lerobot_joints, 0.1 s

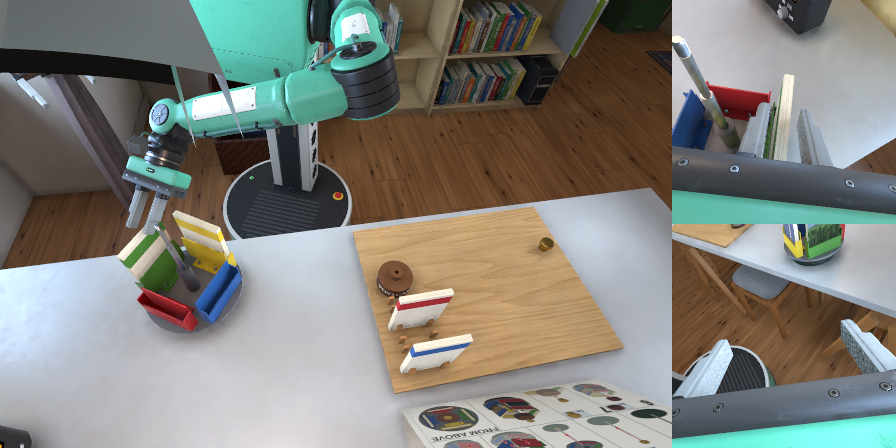R joints -17 52 44 129 -65 85 -38, 383 -367 257, 34 79 -51, 91 -41 -4, 110. L joints 103 18 -111 107 -141 68 99, 666 -19 211, 80 -12 -59, -15 -99 -1, 29. Torso joints 559. Base. Camera 981 427 790, -58 -12 -80, -25 97 3
{"right_j1.pos": -17.0, "right_j2.pos": 52.0, "right_j3.pos": 43.7, "right_j4.pos": 129.1, "right_j5.pos": -64.5, "right_j6.pos": 85.4, "right_j7.pos": -38.0, "right_grip.pos": 100, "left_j1.pos": 103.3, "left_j2.pos": 17.9, "left_j3.pos": -110.9, "left_j4.pos": 106.9, "left_j5.pos": -140.6, "left_j6.pos": 68.3, "left_j7.pos": 98.6, "left_grip.pos": 26, "t1.pos": 558.6, "forward.pos": 0.0, "left.pos": 0.0, "turn_left.pos": 0.0}

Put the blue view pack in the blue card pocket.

{"right_j1.pos": -16.9, "right_j2.pos": 52.0, "right_j3.pos": 43.7, "right_j4.pos": 129.1, "right_j5.pos": -64.5, "right_j6.pos": 85.4, "right_j7.pos": -38.0, "right_grip.pos": 100, "left_j1.pos": 108.1, "left_j2.pos": 20.1, "left_j3.pos": -109.3, "left_j4.pos": 110.6, "left_j5.pos": -134.3, "left_j6.pos": 72.9, "left_j7.pos": 99.4, "left_grip.pos": 29, "t1.pos": 558.4, "forward.pos": 0.0, "left.pos": 0.2, "turn_left.pos": 0.0}
